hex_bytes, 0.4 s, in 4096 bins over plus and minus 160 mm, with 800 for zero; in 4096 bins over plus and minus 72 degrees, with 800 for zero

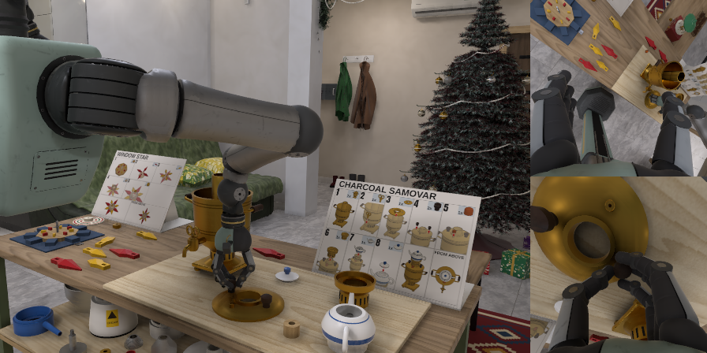R -73 480 1097, 1 100 -1, -100 1 4, 21, tips 0 -14 145, 23 5 143, 0 24 148, -23 4 143. L -561 6 1260, 29 90 32, 95 -30 -1, 126, tips 0 76 145, 23 -74 147, 0 -74 147, -23 -74 147. Base. Camera 536, 0 19 98, 100 -1 0

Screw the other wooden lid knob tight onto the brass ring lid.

83D8158087FF802D0CF4F8008137F18007F28008007F17FE8007F47FD800800800800800800000800800800800800800800800800800800800800800800
